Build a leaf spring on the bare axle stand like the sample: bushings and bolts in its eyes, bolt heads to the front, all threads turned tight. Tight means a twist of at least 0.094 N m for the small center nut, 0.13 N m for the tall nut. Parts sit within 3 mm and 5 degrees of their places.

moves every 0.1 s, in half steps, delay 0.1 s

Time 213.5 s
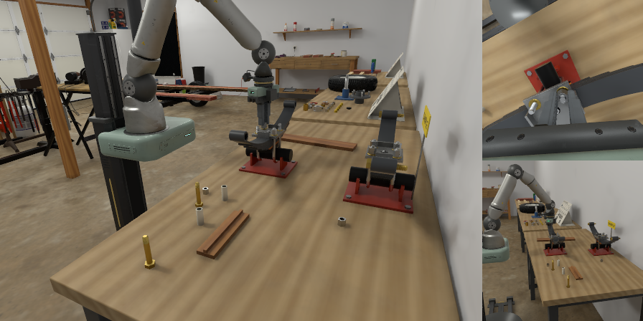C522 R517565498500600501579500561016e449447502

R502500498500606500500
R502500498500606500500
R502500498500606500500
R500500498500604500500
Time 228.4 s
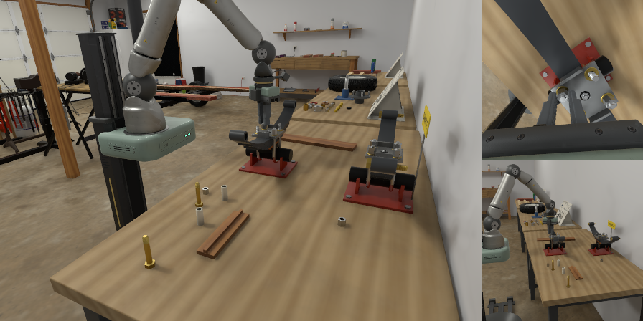C522 R517565498500600500555500416018e451447513

R500500498500498500510
hold
hold
hold
R500488500
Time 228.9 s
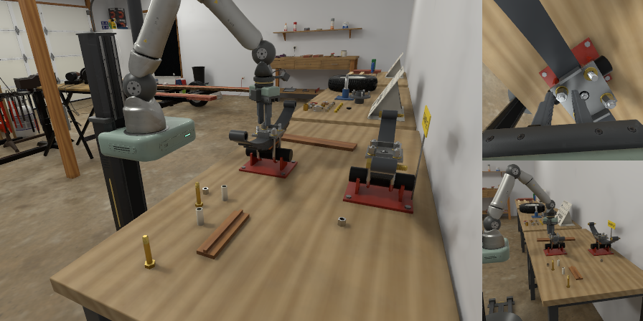C522 R517565498500600500555500417028e451447513

R498464500
R493444495500492500500
R484434483500482500500
R474448470500466500500
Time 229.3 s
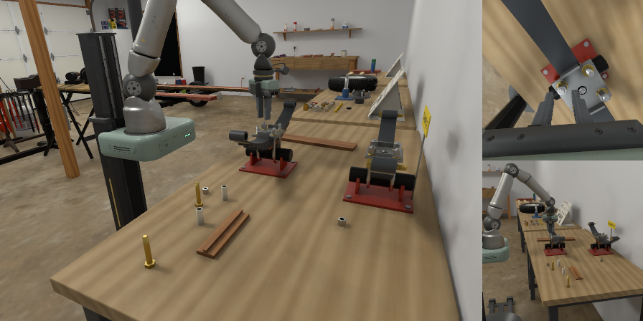C522 R517558497500600500558500418028e447444513

R462482456500448500500
R454514444500436500500
R448534440500432500500
R444542439500430500500
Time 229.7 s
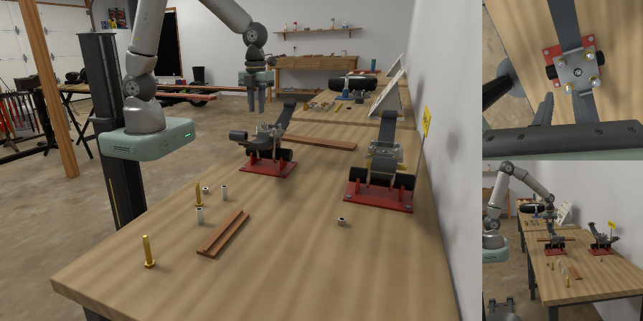C522 R508554486500600501586500449028e438441509

R447544437500428500500
R447544437500428500500
R444544439498428502500
R444544439498428500500
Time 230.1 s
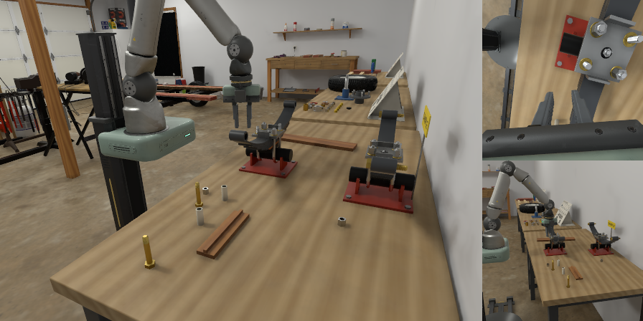C522 R496564473500600501600500501028e438442502

R447544437500428500500
R447544437500428500500
R446544439500428500500
R445544437500428502500
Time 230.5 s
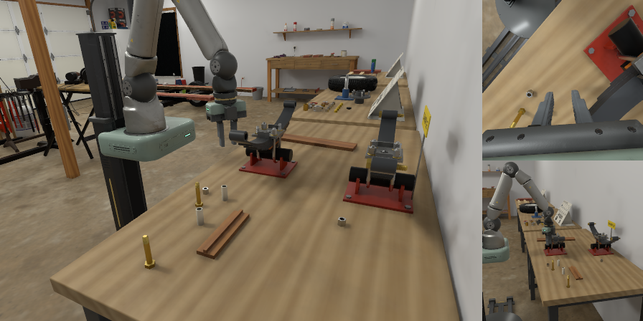C522 R485573461500600501588499547028e439444495

R447544437500428502500e490518434
R452544442498432500500
R457546449498442498500
R469548465500460500500
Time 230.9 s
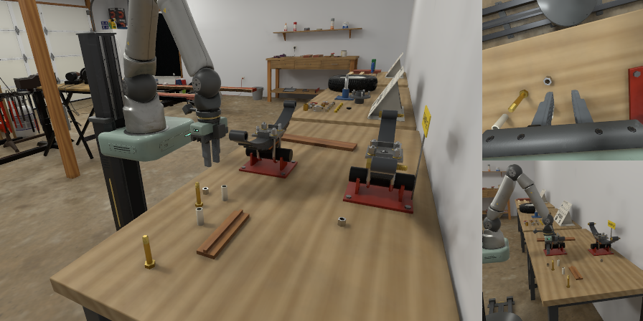C522 R472584446500600500547500588028e436450477

R485548481500478500500
R495536493
hold
hold
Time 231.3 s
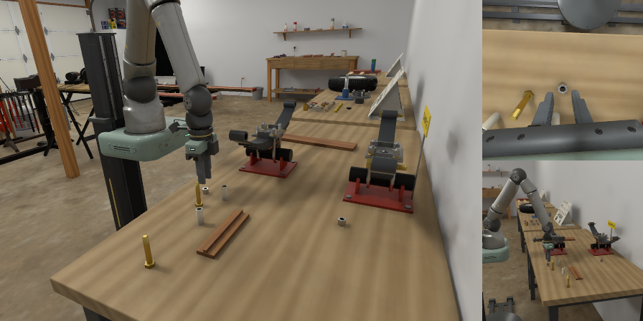C522 R469593442500600501533499594028e438454471

hold
hold
R500518502500498500500
R499534504
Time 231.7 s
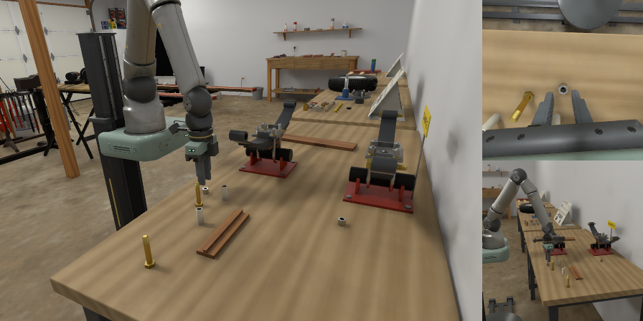C522 R469593442500600500534500594028e439455470

R500536502500498502500
R500528500
R500516500
hold
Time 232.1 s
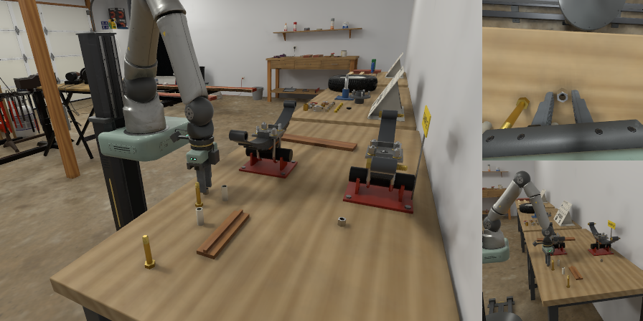C522 R469599443499600500532500595028e443458468

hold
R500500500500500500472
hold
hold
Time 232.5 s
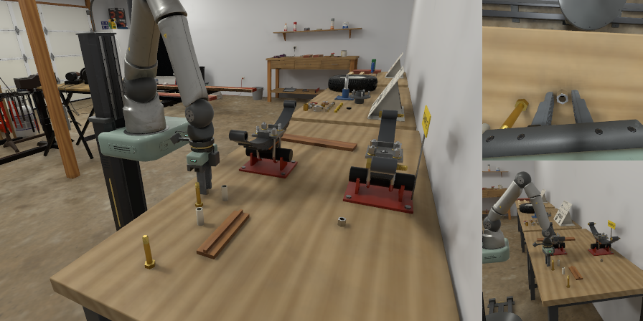C522 R469600443499600500532500595016e443458467

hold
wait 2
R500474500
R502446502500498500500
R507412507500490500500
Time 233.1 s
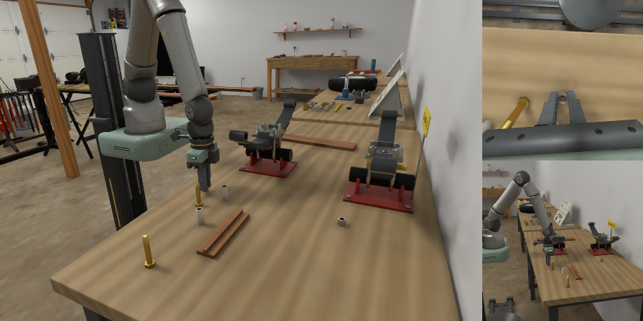C522 R469596443499600500532500595016e442457469

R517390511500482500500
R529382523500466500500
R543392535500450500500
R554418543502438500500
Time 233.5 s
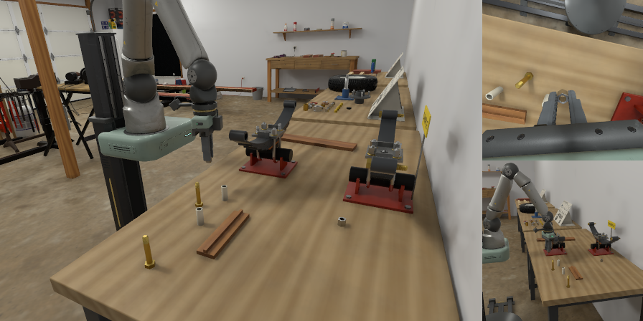C522 R475570448500600499507501600008e429444486

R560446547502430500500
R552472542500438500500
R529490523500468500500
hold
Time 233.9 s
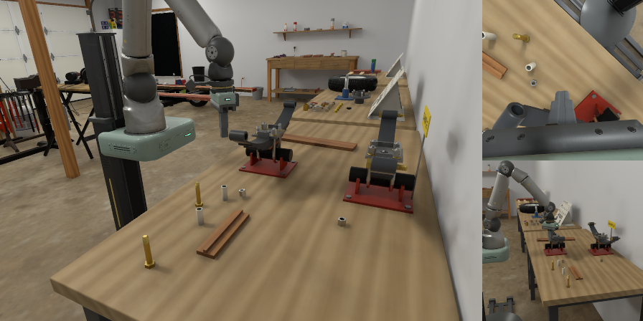C522 R485562456499600499467500594000e429442491

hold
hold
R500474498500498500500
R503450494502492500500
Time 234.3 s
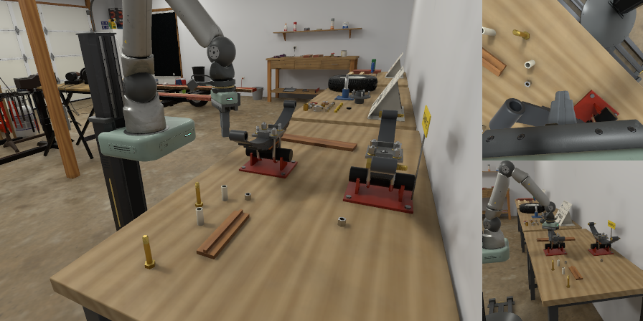C522 R485562456499600500467500594000e429442490

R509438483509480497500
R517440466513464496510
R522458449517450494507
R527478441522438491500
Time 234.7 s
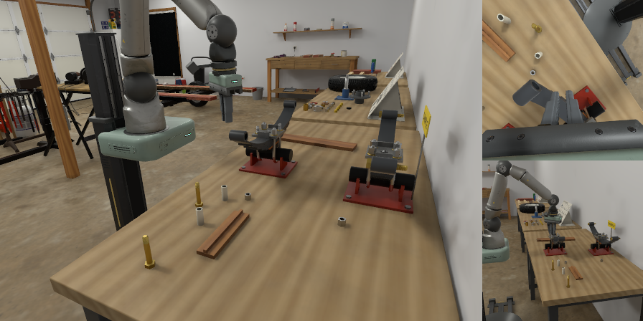C522 R488549450501600506448495585010e425441492

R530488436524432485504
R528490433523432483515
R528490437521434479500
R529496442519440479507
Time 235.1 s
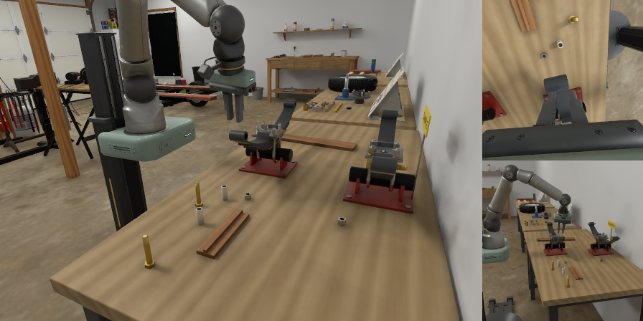C522 R495545435504596527410492542019e428451470

R521516453515452480500
R515540466510466485503
R509564483505482491500
R503584494
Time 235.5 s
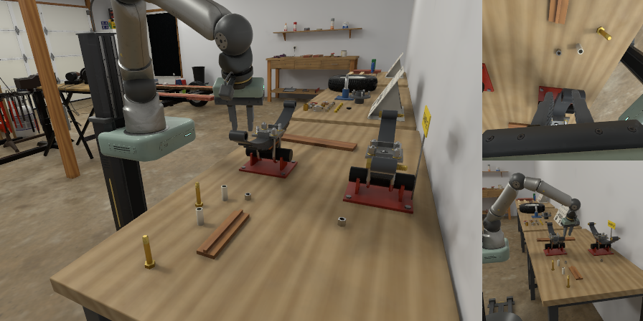C522 R499553427506593537401500516029e430462456

R500590498
R500590500
R500590500
R500590502
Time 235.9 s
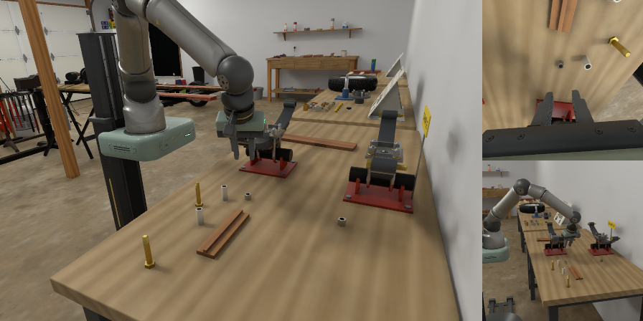C522 R499571427506593537401500516029e432468451

R505580509
R506570513
R504556511
R503542507
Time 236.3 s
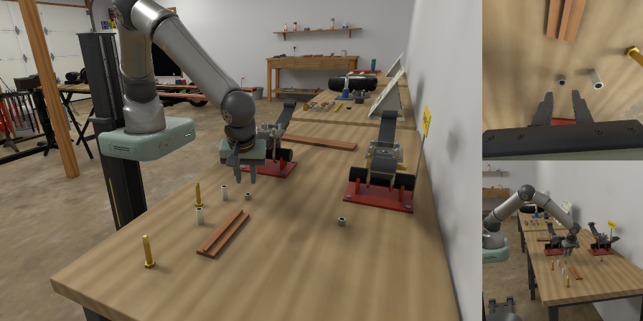C522 R499588429506593537401500516029e436476445

R502522502
R500508500
hold
hold
hold
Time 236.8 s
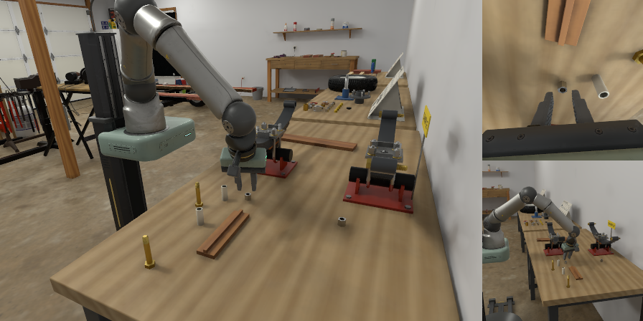C522 R500592429506593537401500516029e437479443

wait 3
R499514504
R501530508
R502534510
R502526510
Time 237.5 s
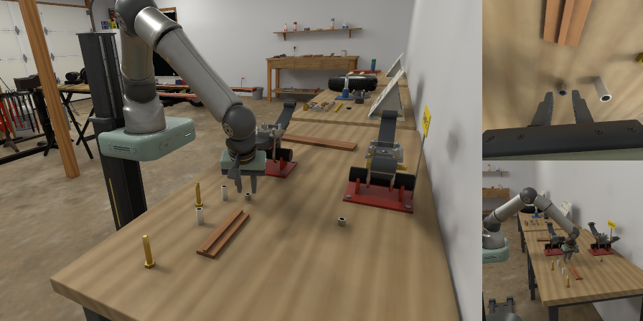C522 R500595430506593537401500516029e438481443

R501514506
R500504502
hold
R500500500500500500471
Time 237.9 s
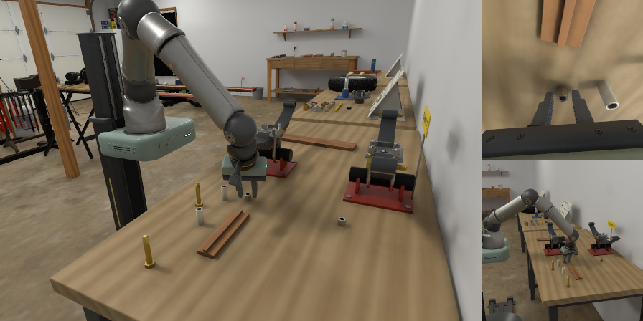C522 R500599431506593537401500516029e439482442

hold
hold
hold
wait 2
R507480497
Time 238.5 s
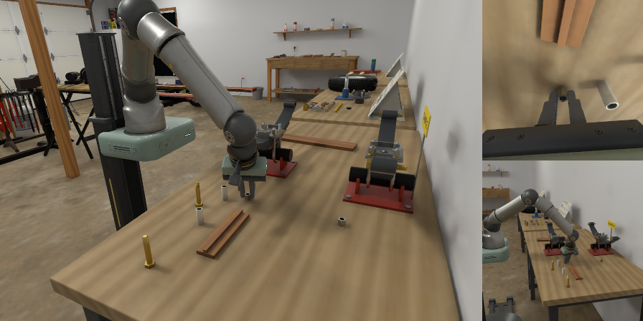C522 R500599431506593537401500516016e439482442

R513460492
R528446486
R537440483
R526422488
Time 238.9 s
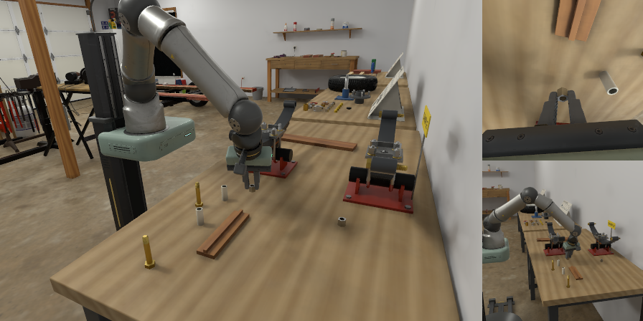C522 R505590429506593537401500516016e439480444

R509400495
R500384498
R502380500
R504394513500496502500
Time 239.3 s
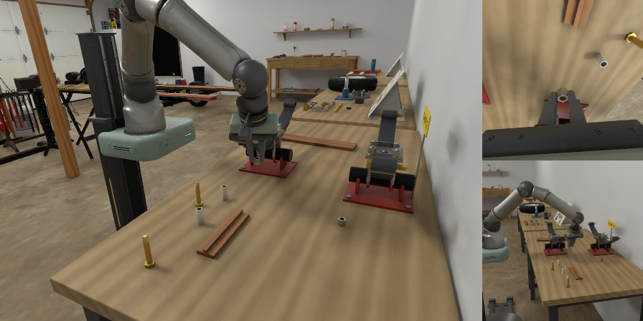C522 R507564428506593537401500516016e436469452

R510416528500492502500
R522448556498482500500
R530478583498470500500
R539496605498464500500
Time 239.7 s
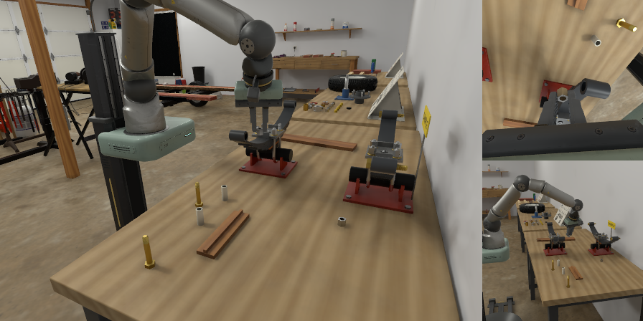C522 R511551440501593536400500503016e437462459

R542504611498462500500
R541504615500460500500
R541504615500458502500
R543504616502460502500
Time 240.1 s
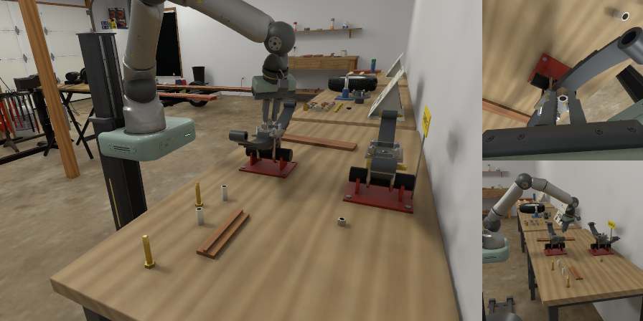C522 R519552462492594534403500476016e443461464

R544504614502462500500
R537504603504464501500
R531506588504470501500
R522518558502480500500
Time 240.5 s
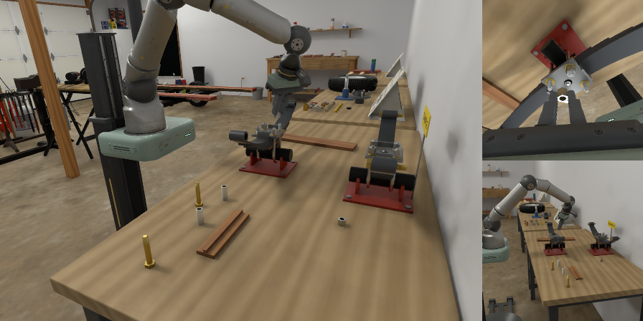C522 R529553487480593531415499448016e457464471

R510526530502490500500
R503518509
hold
hold
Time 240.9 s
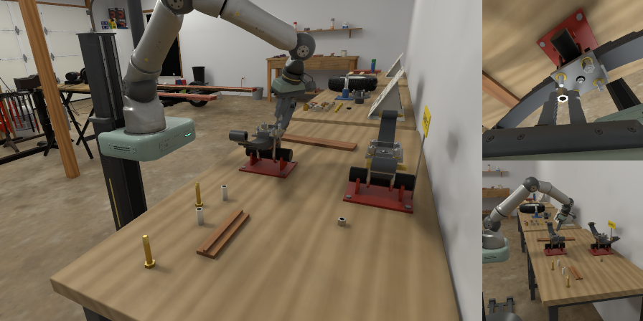C522 R530557491479593531417500444016e460466471

R502510502498500498500
R502522502
R502524500
R500522500
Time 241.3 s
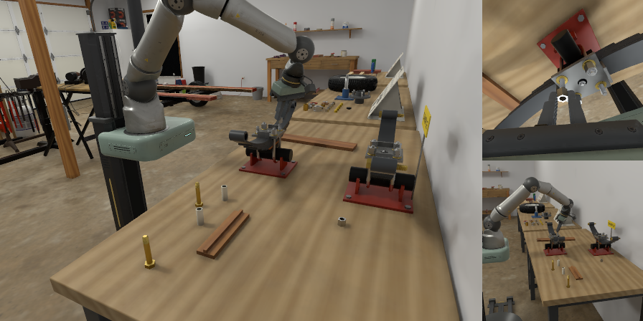C522 R530560491479593531417500444016e460467471

R500520500
R500518500
R500512500
hold
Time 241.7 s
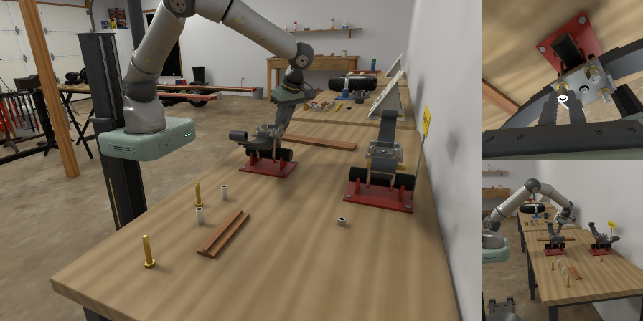C522 R530564491479593530417500444016e461468470

hold
R500500502500500500512
hold
hold
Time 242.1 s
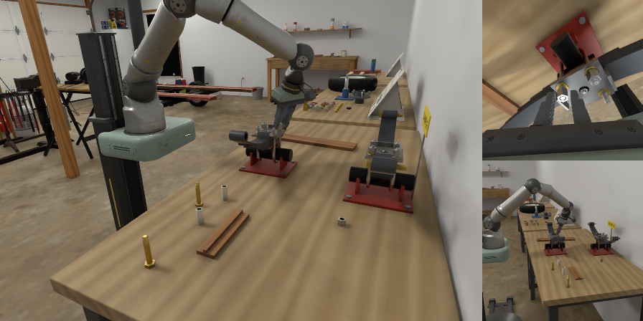C522 R530564492479593530417500444028e462469470

hold
hold
R500498500493500495500
R500496500483500489500
R500500500470500481500
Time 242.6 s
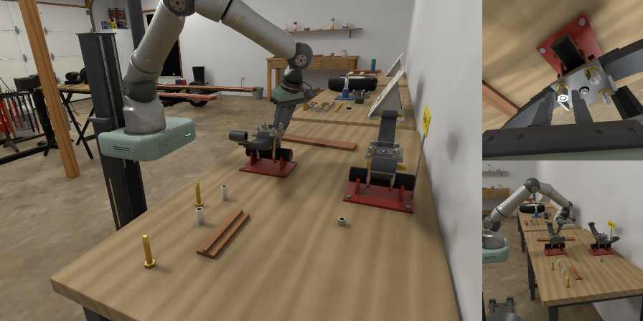C522 R530564492483595525417500444028e460466472

R500508498461500474500
R500506502465500477500
R500502500476500482500
R500502498489500490500
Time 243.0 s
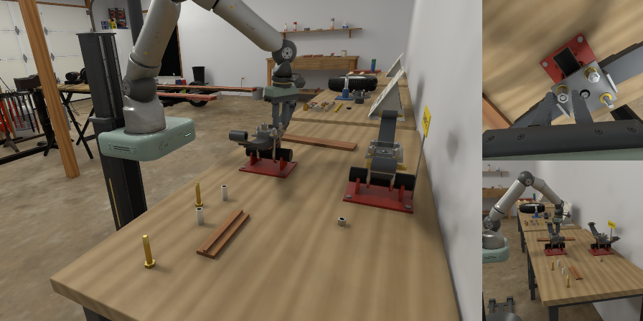C522 R530565491499600501417500444028e456456483

R500500500496500497472
hold
R500500500
hold
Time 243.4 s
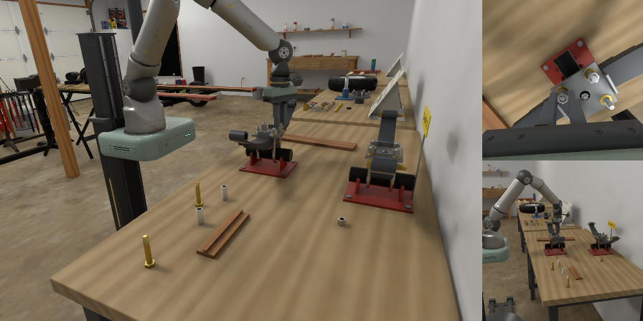C522 R530565491500600500417500444016e455456484

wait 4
R500502502
hold
hold
R500502502500546500500
R500502502500592500500
R500502502500608500500
R500502502500610500500
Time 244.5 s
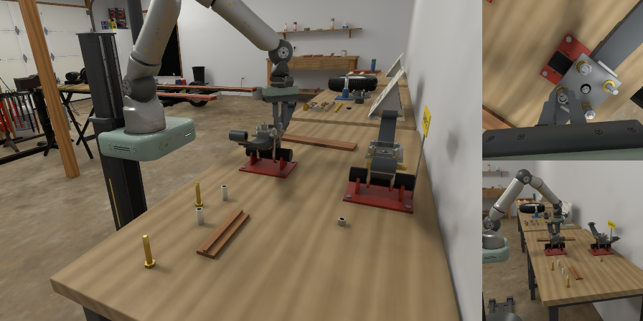C522 R530565491500600499400500495016e456454489

R500502502500610500500
R500502502500610500500
R500502502500610500500
R500502502500610500500
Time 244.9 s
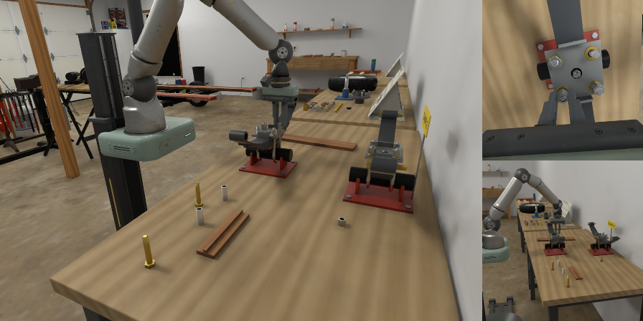C522 R530565491500600499429500571016e457453496

R500502502500610500500
R500502502500610500500
R500502502502608500500
R502502502500608500500
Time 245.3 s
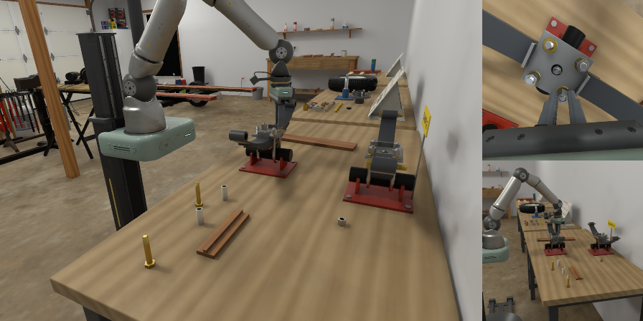C522 R530565491499600500495500600016e458452501

R502502500500610500500
R502502500500610500500
R502502500500608500500
R502502500500608498500
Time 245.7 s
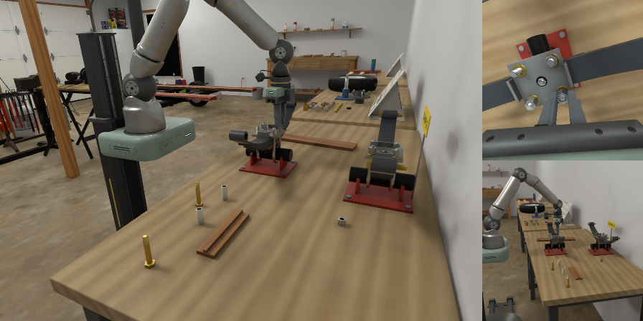C522 R530565492499600500570500571016e460452507

R500502500500610498500
R500502500500610500500
R500502500500610500500
R500502500500610500500
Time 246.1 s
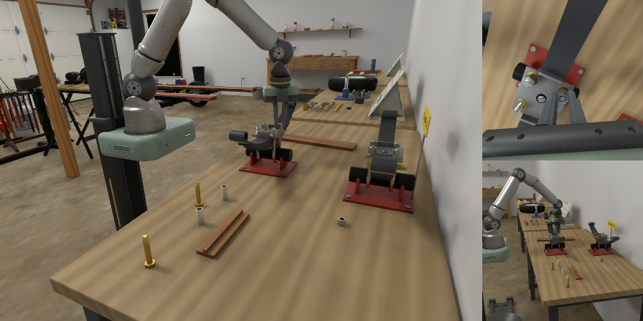C522 R530565492500600501600500496016e461452513

R500502500500608500500
R500502500500608500500
R500502500500610500500
R500502500500602500512
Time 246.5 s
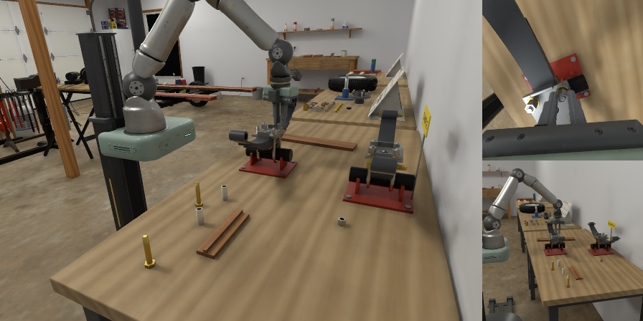C522 R530565492500600500556500417016e463453521

R500502500500562500500
R500502500500522500500
hold
R500500500500492500500
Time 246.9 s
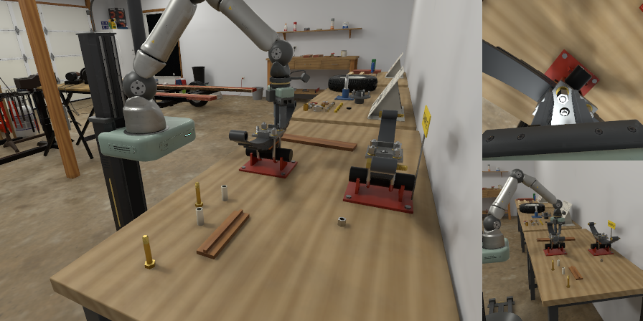C522 R530566491500600500530500405028e464454523

R500500500500454500500
R500500500500414500500
R500498500500398500500
R500498500500394500500
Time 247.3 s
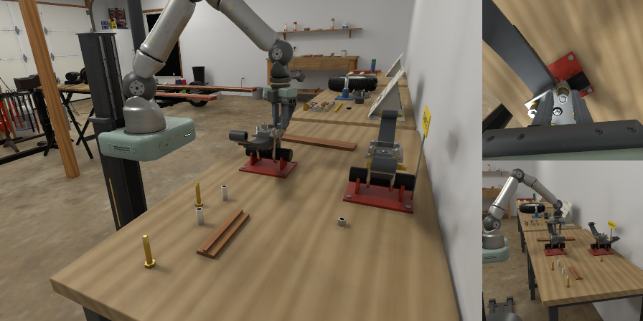C522 R530566492500600500568500427028e463453520

R500500500500394498500
R500500500500394498500
R500500500500394500500
R500500500500394500500
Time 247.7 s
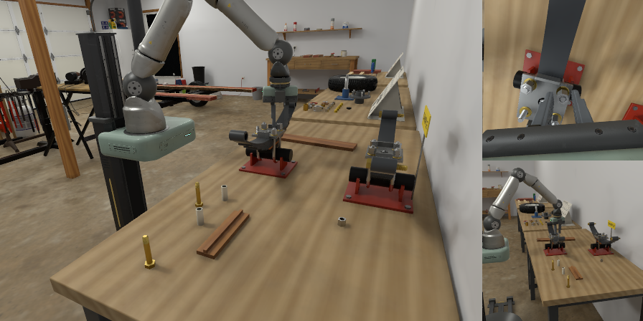C522 R530565492500600501600500498028e461452514

R500500500500396500500
R500500500500394500500
R500500500500394500500
R500500500500394500500
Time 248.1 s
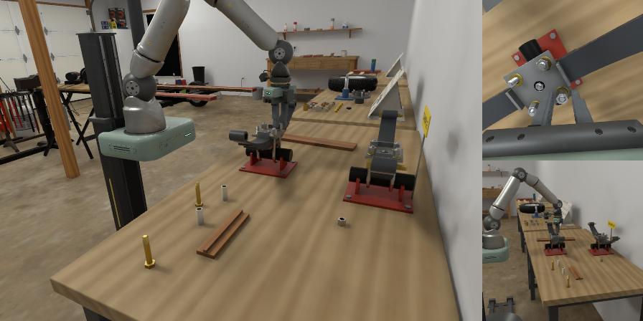C522 R530565492500600501563500578028e460452507

R500500500500394500500
R500500500500396500500
R500500500500396500500
R498500500500394500500
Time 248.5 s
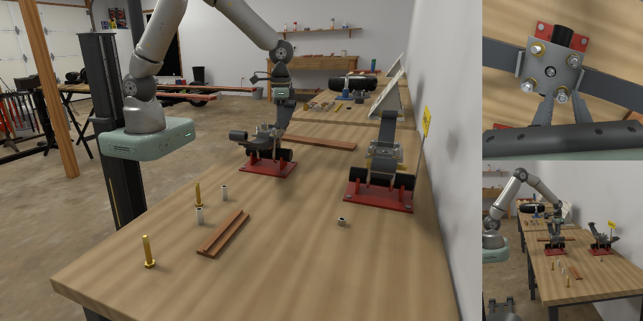C522 R530565492500600500488500599028e459452501

R500500498500394500500
R500500498498394500500
R500500500498394500500
R500500502500394500500
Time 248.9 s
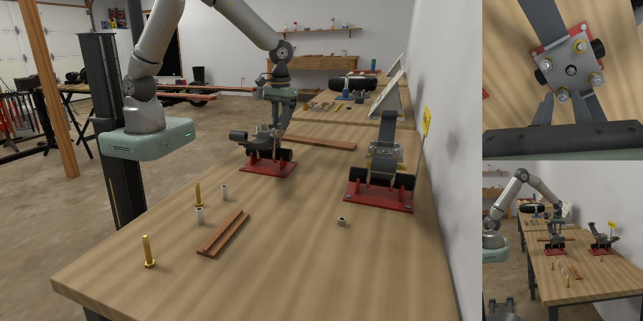C522 R530565492500600499420500560028e457453495

R500500500500394500500
R500500500500394500500
R500500500500396500500
R500500498500396500500
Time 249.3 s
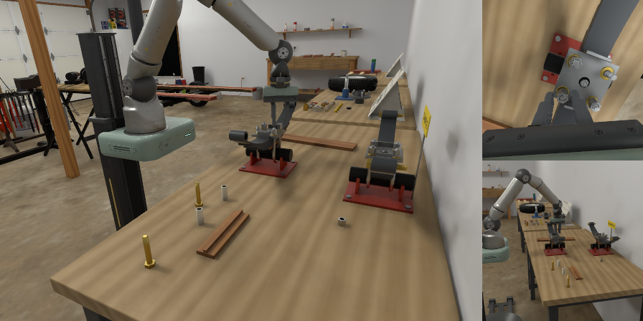C522 R530565492500600499400500493028e456454490

R500500500500394500500
R500500500500402500500
R500500500500440500500
R500500500500480500500
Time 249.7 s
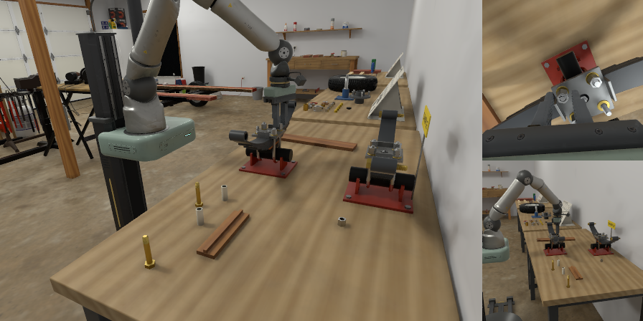C522 R530565491500600499430500428028e455456483

hold
R500500500500500500472
hold
hold
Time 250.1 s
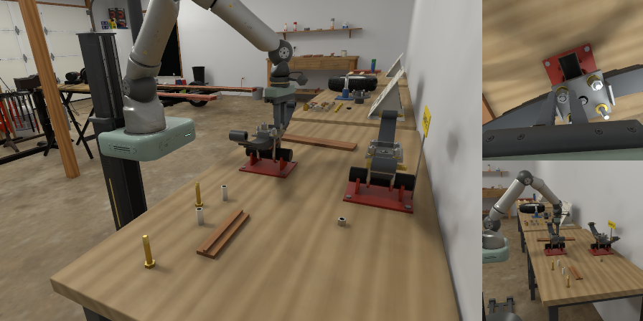C522 R530565491500600499433500425016e455456482

hold
R500500500500508500500
R500500500500546500500
R500500500500584500500
